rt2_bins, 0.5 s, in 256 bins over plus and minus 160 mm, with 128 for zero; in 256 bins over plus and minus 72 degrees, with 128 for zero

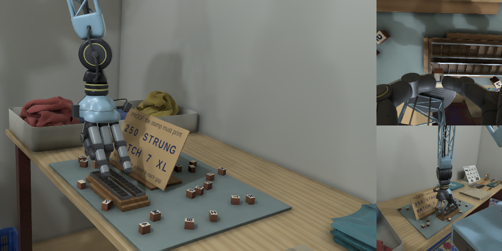R 489 81 76, 1 -6 -100, 24 -97 6, 8, tips 0 -17 158, 30 112 168, 0 14 160, -30 112 168. Base. Camera 288 -922 443, 40 88 -25, 92 -39 8

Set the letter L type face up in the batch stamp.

0 128 131 123 126 127 128 255 128 128 128 128 128 128 128 128 128 128 128 128 128 128 128
